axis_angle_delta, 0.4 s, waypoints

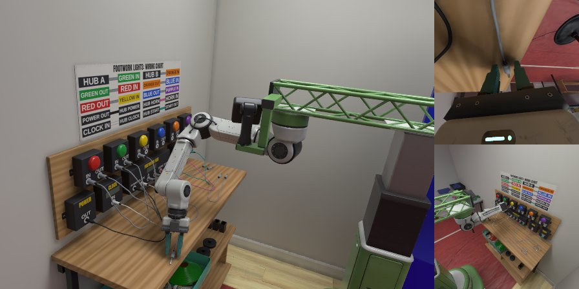R 625 327 21, -15 40 -91, -94 -34 0, 33. Base. Camera 210 1095 753, 32 -89 -33, -92 -37 9

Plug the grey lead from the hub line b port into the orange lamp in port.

position: 0.0 0.0 -0.3; rotation: 0.21 -0.97 -0.14 0.1; gripper: 0.0
base: 0.0 0.0 0.0
